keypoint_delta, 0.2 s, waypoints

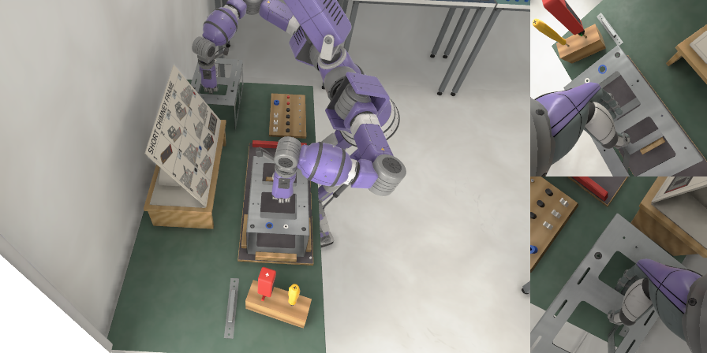R -187 1060 1366, 6 67 74, -5 74 -67, 40, tips 15 20 124, 21 74 125, 4 74 125, -12 75 122. L 72 1012 769, 3 74 67, 4 -67 74, 40, tips 15 -19 124, 21 -75 125, 4 -74 126, -13 -75 121. Base. Camera 1211, 2 78 62, 100 -3 0

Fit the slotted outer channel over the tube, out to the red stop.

R500512496501470512502474530t500500500i500500500m500500500r500500500 L500500500t500500500i500500500m500499500r500500500 B500500500
